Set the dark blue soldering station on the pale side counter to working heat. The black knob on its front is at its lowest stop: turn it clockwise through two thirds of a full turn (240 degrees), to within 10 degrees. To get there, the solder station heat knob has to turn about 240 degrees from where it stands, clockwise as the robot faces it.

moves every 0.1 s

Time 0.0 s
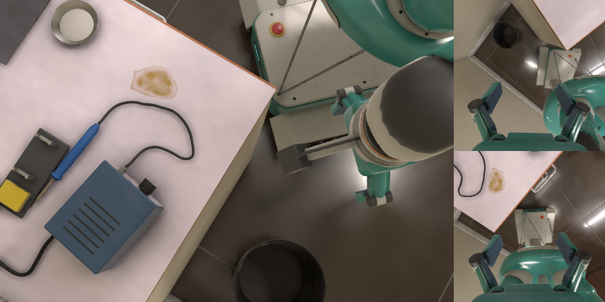C581 R486653342500600500478500598096e523577401 L536648272500600500478500598096e597567304

R500499500 L500499500500500500460
R500499501 L494502501499499503460
R500499504 L484507502498497508460
R500498507 L474513503498494514500
R500498511 L466517503498492518460
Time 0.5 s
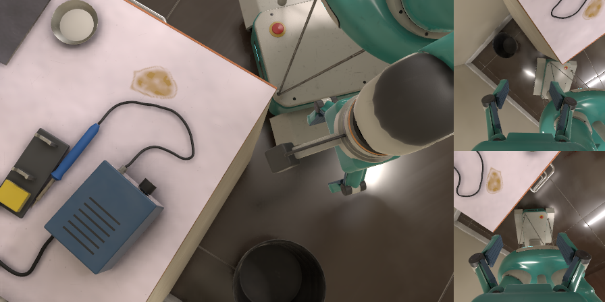C581 R486653343500600500478500598096e523576402 L530651272489599498473499596075e596567303

R500499514 L461521503499489521460
R500499516 L457523503500487523470
R500499517 L456525502502484524500
R499499517 L455526501504482524500
R499499515 L457526500505481524500
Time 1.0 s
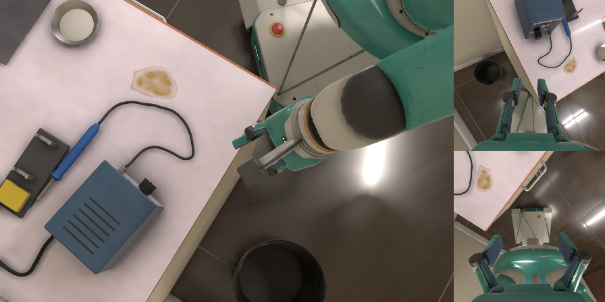C581 R486653352500600500478500598096e524574409 L504666274449585491450479584031e587568297

R500499514 L460525499506481524500
R500499511 L465524498507481523500
R500498508 L469523497507482522500
L474520497507483520500
L479518496506485518500
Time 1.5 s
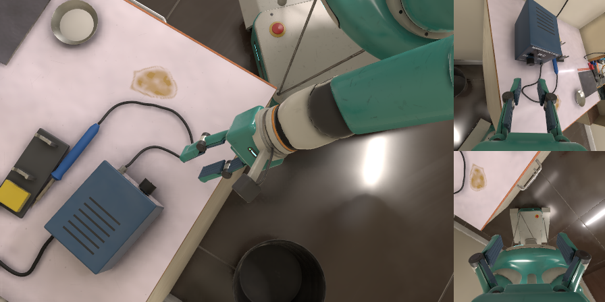C581 R486653357500600500478500598096e525572413 L487679273424562480440447561031e566577284

L484514495504488515500
L488511496503490512500
R501499501 L493506498502493508500
L498502499
L500499500
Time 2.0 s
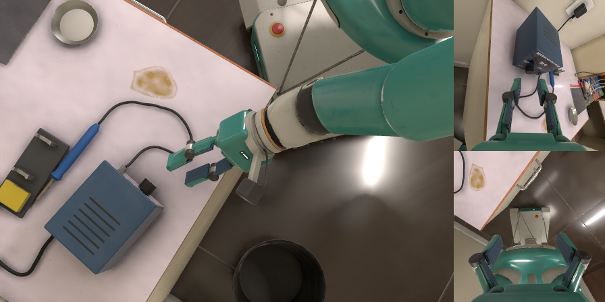C581 R486653357500600500478500598096e525572413 L482684271419551472442436551031e554586279

hold
hold
hold
hold
R500498500 L500498500
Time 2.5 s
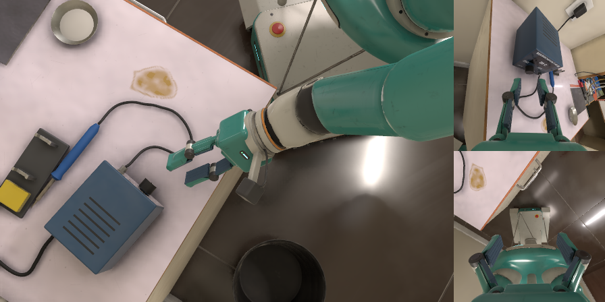C581 R486653357500600500478500598096e525572413 L482684271419551472442436551031e554586279

hold
R501498500
hold
hold
L491505496501501501500
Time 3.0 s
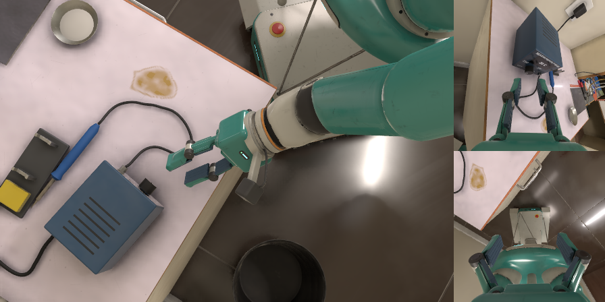C581 R486653357500600500478500598096e525572413 L482684271419551473442436551031e554586279

L481511492
L476515491
L477513492
L483509494
L489505496500500500487
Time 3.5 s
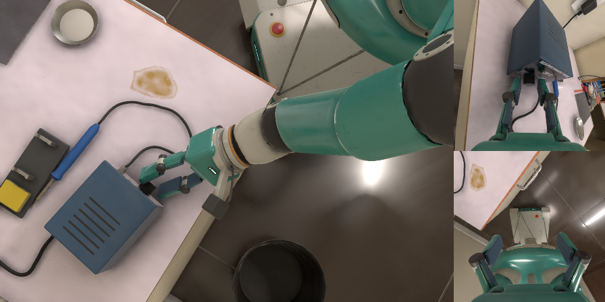C581 R486653357500600500478500598096e526572413 L470691267418551474443435551031e546594276

L495502499
L499500500
hold
hold
hold
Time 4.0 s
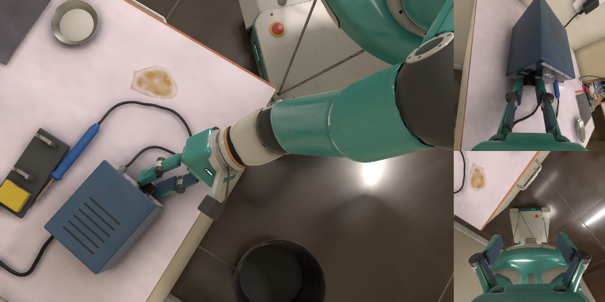C581 R486653357500600500478500598096e526572413 L470692267418551474443435551023e545595276

L500498500499500499494
L500497500493500492500
L499497500486500484500
L498497501480500479500
R500499500 L498497501478500476500
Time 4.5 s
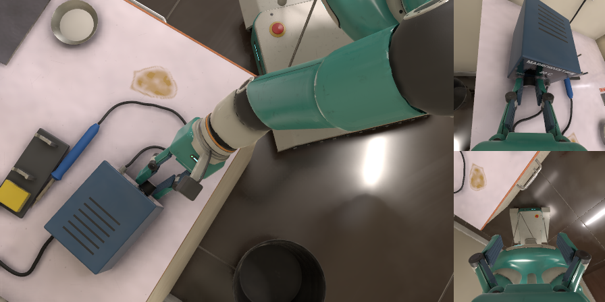C581 R486653357500600500478500598096e525572413 L469691267433563460430465562023e542591282

L497497501476500473500
L497497502474501471500
L496498502472501469500
L497498503472501468500
L497499503473501469500
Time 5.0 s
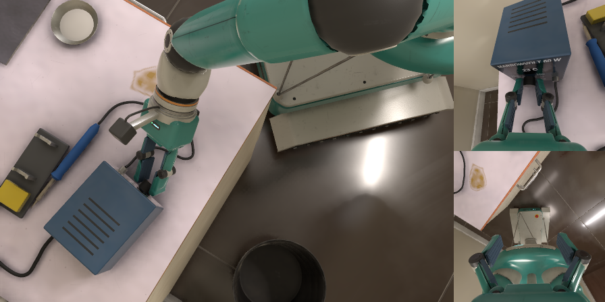C581 R486653357500600500478500598096e525572413 L468691268471562427431539561023e527595296

L498499502478501475500
L499499502485501483510
L499498501492501491507
hold
L500498501499501500500
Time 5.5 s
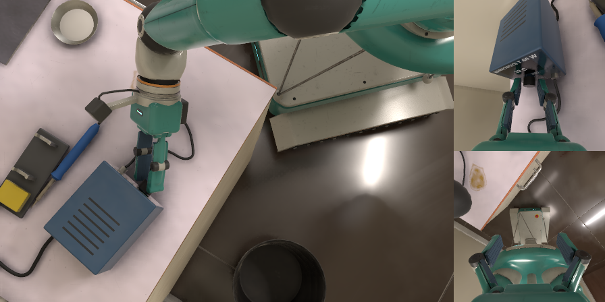C581 R486653357500600500478500598096e525572413 L467691269483552416443564551031e518603303

L501499500500501501500
L501499499507501509500
L502497498517500520500
L503497497525500529500
L503497497529500534500
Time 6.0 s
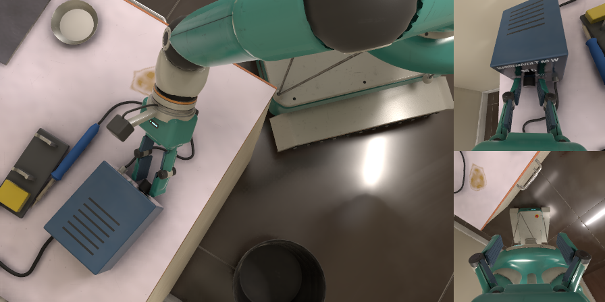C581 R486653357500600500478500598096e525572413 L468691268468562429430535562031e526596297

L503498497530500535500
L504499498528501532500
L504500499526501528500
L503500499524501527500
L502500498523500526500
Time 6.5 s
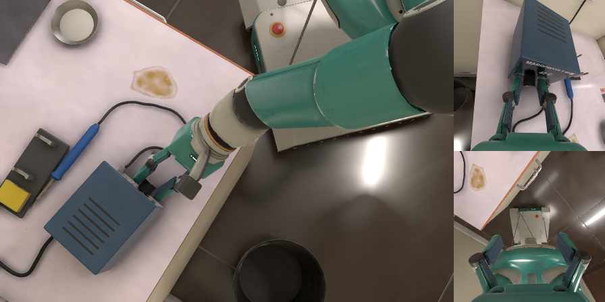C581 R486653357500600500478500598096e525572413 L469691267428560464433455559031e542591282

L502500499521501524488
L501500500513501515500
L501500501
hold
hold
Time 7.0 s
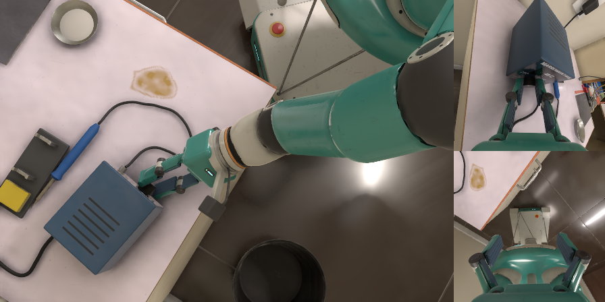C581 R486653357500600500478500598096e525572413 L470691267418551474443435550023e545595276

hold
L500498501498500498495
L499498501492500491500
L499498501485500484500
L498498501480500478500
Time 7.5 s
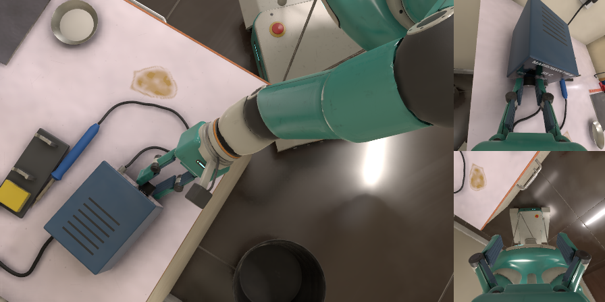C581 R486653357500600500478500598096e525572413 L469691267425558467435450557023e543592280

L497498501478500475500
L497498502476500473500
L497498502474501470500
L496499502473501468500
L497499502473501468500
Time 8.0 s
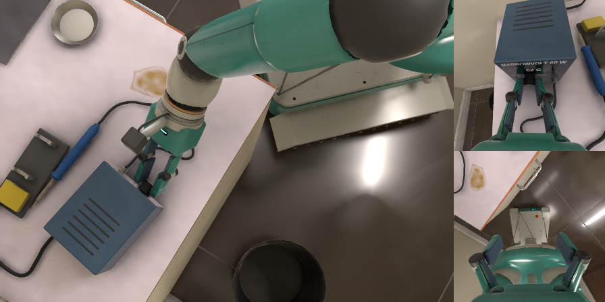C581 R486653357500600500478500598096e525572413 L468691268464565433428526564023e531593293

L497500502473501469500
L498500502479501476500
L498499501486501484510
L499499501493501492508
hold
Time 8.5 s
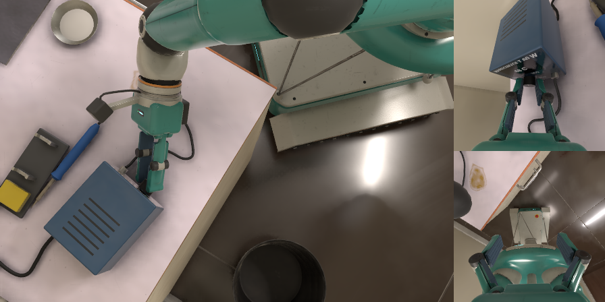C581 R486653357500600500478500598096e525572413 L467691269483552416443564551026e518603303

hold
hold
L501498499508500510500
L502497498518500521500
L503497497525500530500
